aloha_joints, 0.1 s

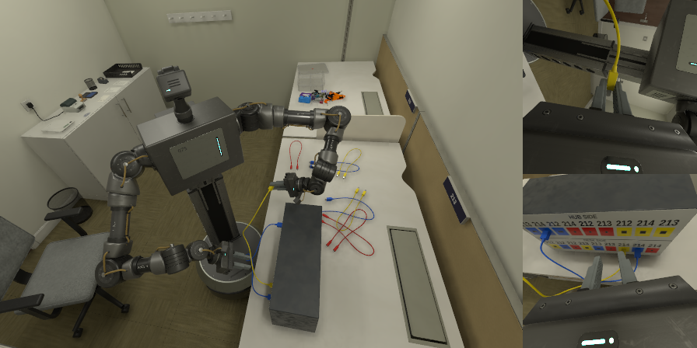R joints 41 35 -60 118 -43 -33 -114, 482 -32 198, 39 70 -60, 89 -46 4, 29. L joints 85 58 -114 115 -54 58 -83, 262 243 275, -72 -63 -30, -27 -14 95, 13. Torso joints 810. Base. Camera 924 -139 1127, -63 31 -71, 52 85 -9
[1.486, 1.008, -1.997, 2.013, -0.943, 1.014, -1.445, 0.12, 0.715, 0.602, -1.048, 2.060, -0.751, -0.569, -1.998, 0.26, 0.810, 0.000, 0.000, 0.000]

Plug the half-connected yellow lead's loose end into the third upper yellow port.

[1.504, 0.914, -1.939, 1.953, -0.944, 1.071, -1.334, 0.00, 0.831, 0.594, -1.041, 2.058, -0.839, -0.337, -2.081, 0.26, 0.810, 0.000, 0.000, 0.000]
